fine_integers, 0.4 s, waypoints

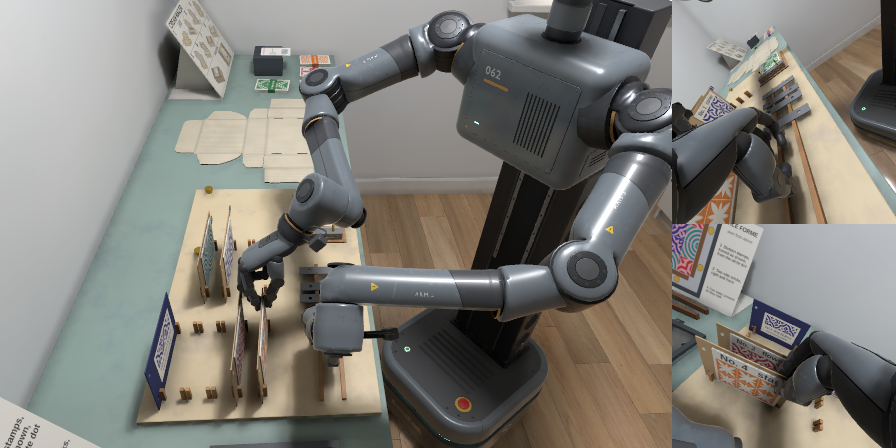R 656 -78 121, 15 23 -96, 83 -56 0, 0, tips 17 39 123, 24 54 126, 6 55 124, -13 40 64. L 581 26 35, 0 -1 -100, 38 92 0, 13, tips 17 -26 108, 26 -67 109, 6 -43 75, -13 -40 66. Base. Camera 924 459 814, -48 -59 -65, -80 60 3
65552,-7840,12108,-26387,-13945,-3694,0,1651,3932,12344,2410,5416,12551,560,5468,12401,-1315,4013,6387,58083,2646,3469,6145,30772,-69,1252,1704,-2611,10794,2577,-6682,10908,560,-4344,7501,-1310,-4006,6630,0,0,0

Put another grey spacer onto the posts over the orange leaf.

65538,-7834,17233,-26382,-13949,-3696,0,2081,6764,11006,2309,3714,11754,560,4318,11775,-1319,4018,5944,58065,2644,3491,6145,30770,-69,1295,1677,-2630,10800,2630,-6682,10906,560,-4345,7512,-1323,-4009,6604,-3,0,-2
